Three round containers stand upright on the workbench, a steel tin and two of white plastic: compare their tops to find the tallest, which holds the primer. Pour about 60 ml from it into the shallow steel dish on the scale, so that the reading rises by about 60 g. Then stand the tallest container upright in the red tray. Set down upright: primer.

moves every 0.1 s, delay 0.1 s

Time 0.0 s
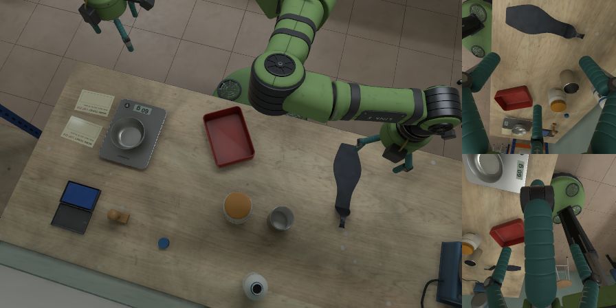C573 R433677385500600500451500587102e430628454 L590688312500600500549500413102e521630323

hold
L501500500500500499500
L504499500502499496500
L508498499505499490500
L515495498509498482500e485515503
L521491495512498474500e478522505
L527485489514498464500e474530507
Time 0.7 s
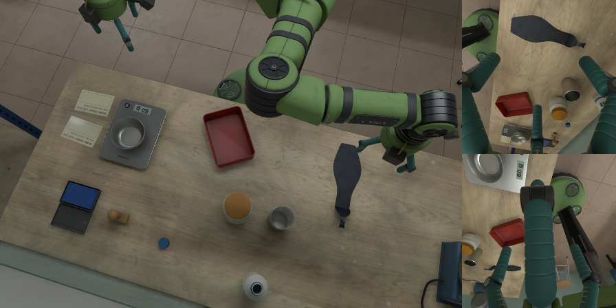C573 R433677385500600500451500587102e430628454 L592688312511599506550500413102e519632323

L529478481514499455500e469540510
L528472470512501447500e467552513
L522466457508506441500e466558518
L511464442503513438500e469565522
L495468427500520438500e473570527
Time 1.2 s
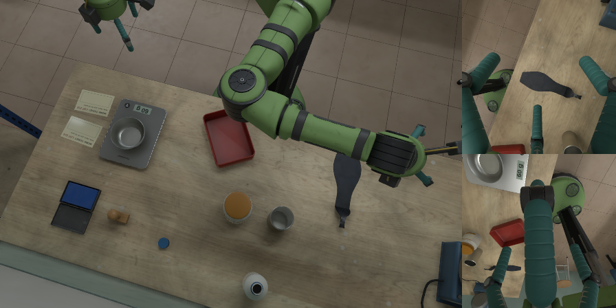C573 R433677385500600500451500587102e430628454 L603679303565573520545484412102e508647327

L477477415497528441500e478574532
L459493409496535448500e485574535
L444513409496541456500e490572539
L434532416498543465500e496566539
L430549428501543473500e500560539
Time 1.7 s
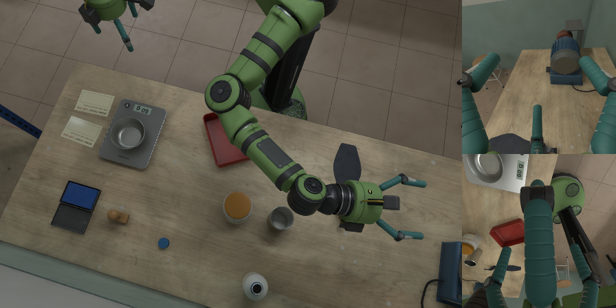C573 R433677385500600500451500587102e430628454 L590674268598507479483467407102e499678341

L433559443503540481500e503551536
L441561458505534488500e505542532
L453555472505527493500e505531526
L468541483504519497500
L482525491
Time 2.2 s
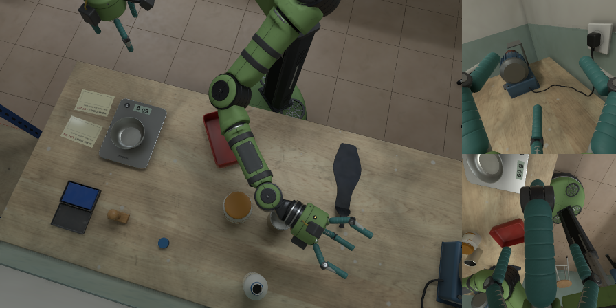C573 R433677385500600500451500587102e430628454 L570693252581492442442478421102e501692351

hold
L497504499501502500500
hold
hold
hold
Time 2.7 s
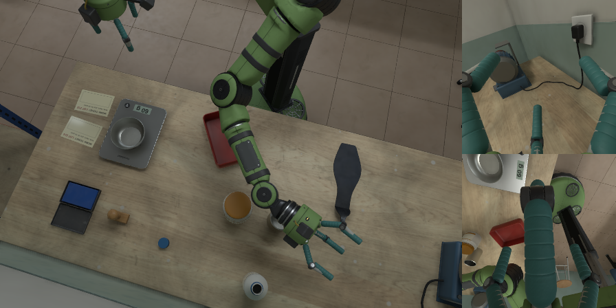C573 R433677385500600500451500587102e430628454 L566698251577493437437480425102e501695353

hold
L499499497500501499500
L496497493500505497500
L490494486499510495500
L483492480500515492500
L474491474500521488500
L463494470502527485500
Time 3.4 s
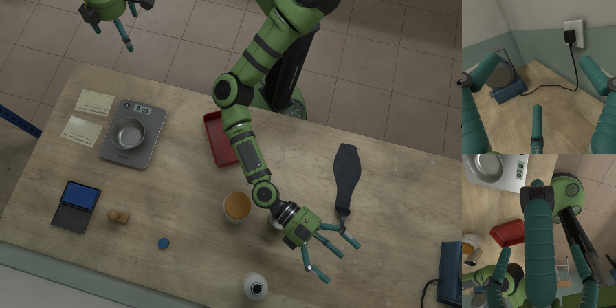C573 R433677385500600500451500587102e430628454 L564696248572490431431482430102e503697354

L449499469503533482500
L434508472506539480500
L422520478509543478500
L421534487512545478500
L440541495513542481500e564534514
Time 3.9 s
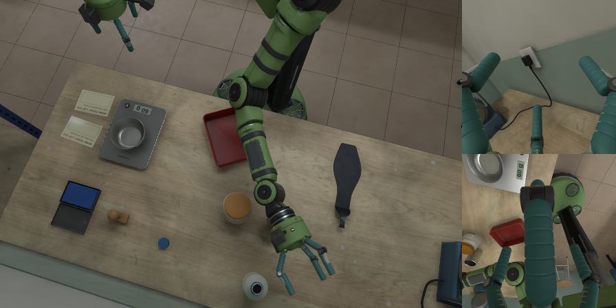C573 R433677385500600500451500587102e430628454 L546696237535481408407503464102e514708358

L470540499513537486500
L496534502512532491500
L510526504512530494500
L513522508513529495500
L509519512514529495500e585495496
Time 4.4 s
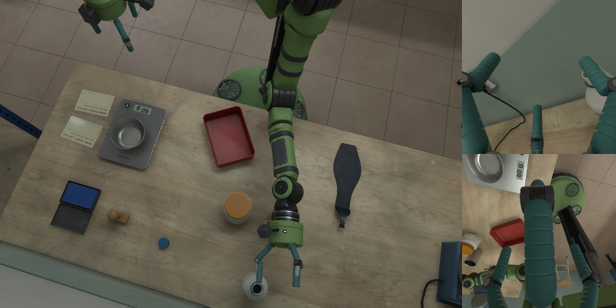C573 R433677385500600500451500587102e430628454 L533709235486495401403522512102e540718362

L504518517515528495500e578488496
L499518520515526495500e571484496
L497518523516524495500e562481496
L495517524515521495500e552480496
L495515523514518495500e543480496
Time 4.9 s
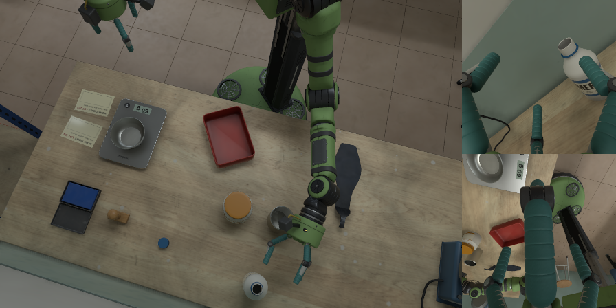C573 R433677385500600500451500587102e430628454 L535717242451516414417521552102e572713360

L496513521512515496500e533482496
L496510517510512496500e525486496
L497507512507508498500e516491497
hold
hold
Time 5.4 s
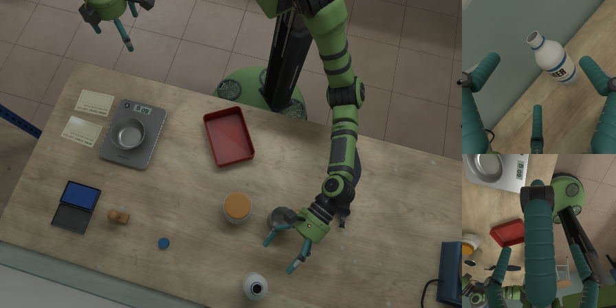C573 R433677385500600500451500587102e430628454 L533721249439530427428517567102e581709359

hold
hold
L496501494
L491501487
L483502476
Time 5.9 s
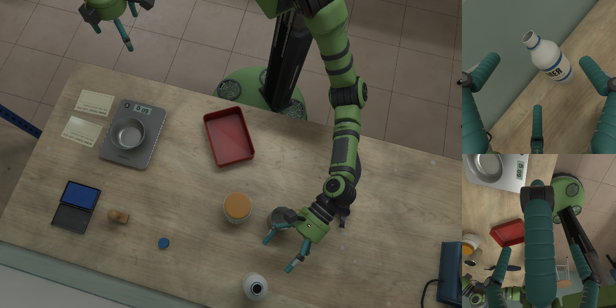C573 R433677385500600500451500587102e430628454 L533722249438531428429516568102e582708359

L477505467
L473511462
L472519463
L474527467
L478534473
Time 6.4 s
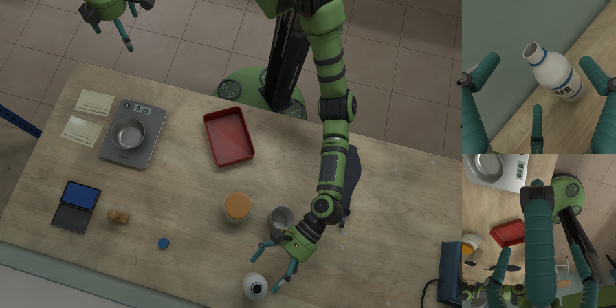C573 R433677385500600500451500587102e430628454 L524725237438531428429516569102e573706348

L482536479
L486534485
L490527490
L493519494500500499471
L496511496
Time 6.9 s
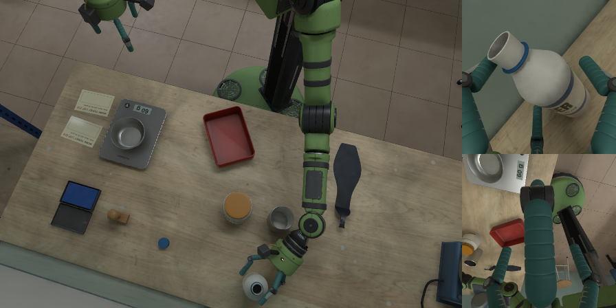C573 R433677385500600500451500587102e430628454 L518737229438530428429516569102e558703339

L498506498
hold
L500502500
L500498500
L500492499501500500492
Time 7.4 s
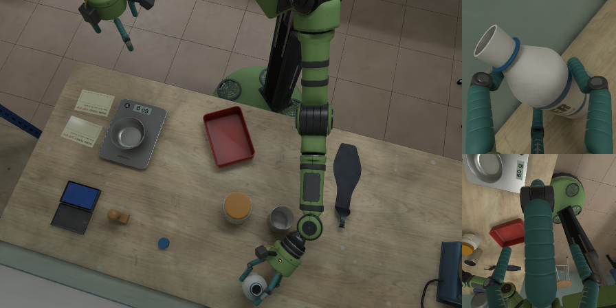C573 R433677385500600500451500587102e430628454 L517739229438530428429517568079e555701337

L500483499
L500474500
L500472500
L499476502
L499484501
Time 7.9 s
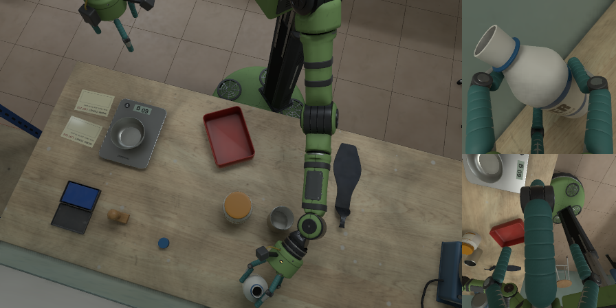C573 R433677385500600500451500587102e430628454 L517732229438531428429517569079e559702338

hold
hold
hold
hold
hold
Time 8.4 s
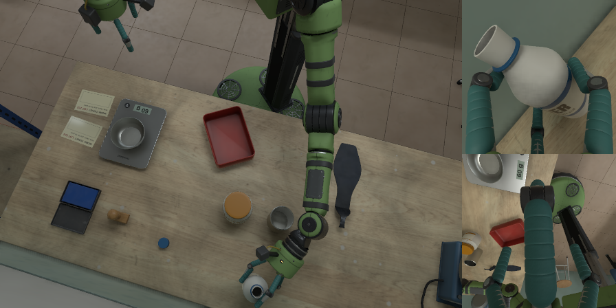C573 R433677385500600500451500587102e430628454 L517730229438531428429517569079e561702338

hold
L494498507500502500500
L486497515500506500500
L472494530500511500500
L460492542500516500500
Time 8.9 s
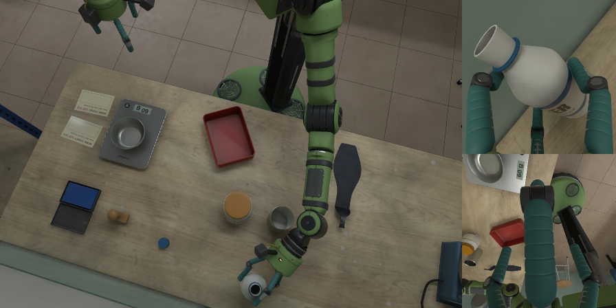C573 R433677385500600500451500587102e430628454 L515729231436531430431517570079e562702339

L451490552500520500500e511512517
L446488557499522499500e510510515
L444487559497523497500e510506512
L444487560496524494500e508504509
L444489560494524492500
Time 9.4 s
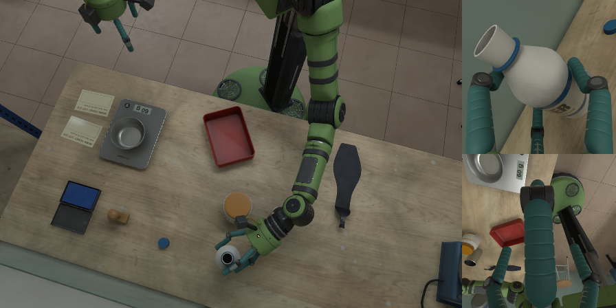C573 R433677385500600500451500587102e430628454 L495725252420532450454520586079e566707346

L445493559492525490500
L445498557491524490500
L445501555489524490500
L446504553489523490500
L446506552487523490500
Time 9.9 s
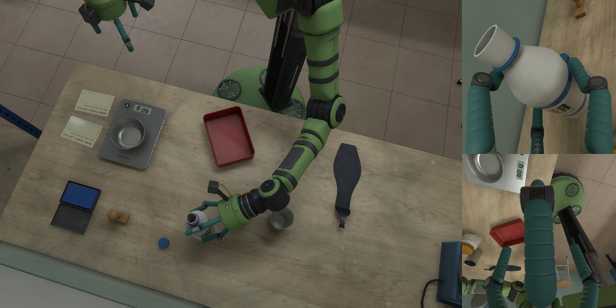C573 R433677385500600500451500587102e430628454 L476724271413538469482533593079e565707346

L447509551487523490500
L447511549485522491500
L447513548485522492500
L447513547484521492500
L447513546483521493500
